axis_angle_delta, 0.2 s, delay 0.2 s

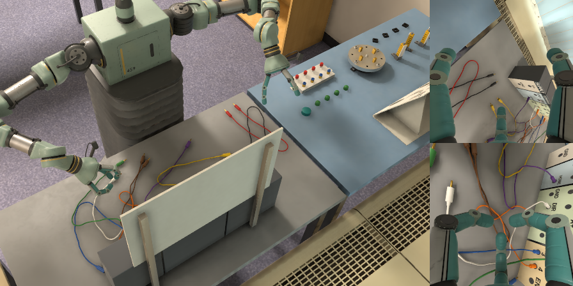R 412 -295 960, 32 63 -71, 93 -8 35, 27, tips 0 -21 133, 19 10 133, -19 11 133. L 509 380 1099, 73 -9 -67, 67 -7 74, 142, tips 0 82 147, 71 -41 147, -71 -41 147. Base. Camera 1300 -538 2317, -49 37 -79, 57 82 3

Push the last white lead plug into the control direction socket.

right position: -5.9 1.6 -2.2; rotation: -0.26 0.09 0.96 19.9; gripper: 2.6; index: -0.1 0.0 0.0; middle: 0.0 0.0 0.0
left position: 0.0 0.0 0.0
base: 0.0 0.0 0.0
